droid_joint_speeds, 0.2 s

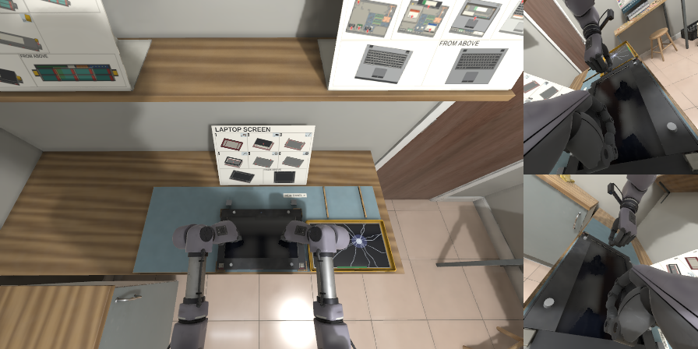R joints -10 -8 103 31 -83 -75, 341 -116 63, 0 5 -100, 31 95 5, 0, tips 15 41 108, 21 49 109, 5 43 72, -11 40 64, -27 37 57. L joints -10 -7 103 32 -83 -75, 340 121 63, -1 -5 -100, -31 95 -5, 0, tips 15 -40 107, 21 -48 108, 5 -43 70, -11 -40 62, -27 -38 56. Torso joints 675. Base. Head 0 64. Camera 222 0 916, 43 0 -90, 0 -100 0

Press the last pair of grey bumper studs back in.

[0.69, 0.08, -0.70, 0.05, 0.06, 0.08, 1.00, 0.001, -0.005, 0.004, 0.000, 0.000, 0.000, 0.000, 0.000, -0.014, 0.000, 0.000, -0.014, 0.000, 0.000, -0.008, 0.69, 0.07, -0.70, 0.05, 0.06, 0.07, 1.00, 0.001, 0.005, 0.002, 0.000, 0.000, 0.000, 0.000, 0.000, -0.005, 0.000, 0.000, -0.005, 0.000, 0.000, -0.008, 0.000, 0.000, 0.000, 0.00, 0.00, 0.00]
